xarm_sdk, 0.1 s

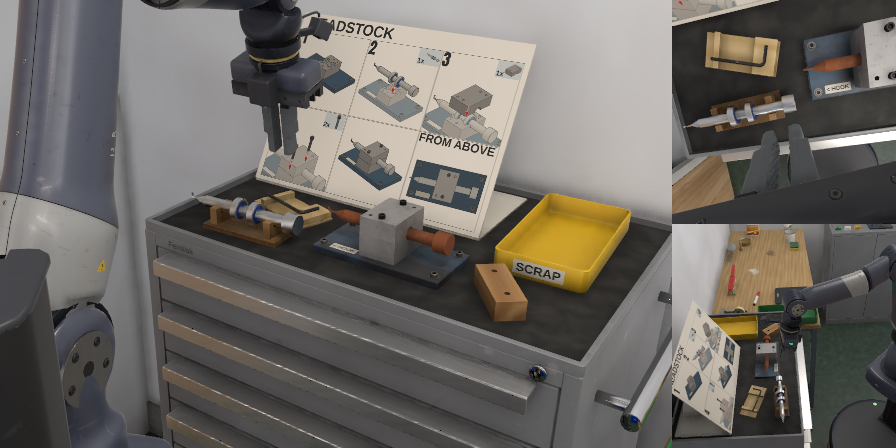R 493 -251 161, 18 -9 -98, -57 -82 -4, 13. Base. Camera -567 -170 526, 90 -13 -42, -14 -99 2
arm.set_servo_cartesian([492.7, -250.9, 160.8, -177.9, -11.5, -35.5])
arm.set_gripper_position(97)
base.move(0.0, 0.0, 0.0)

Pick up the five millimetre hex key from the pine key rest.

arm.set_servo_cartesian([527.6, -247.7, 141.2, -186.1, -11.7, -15.8])
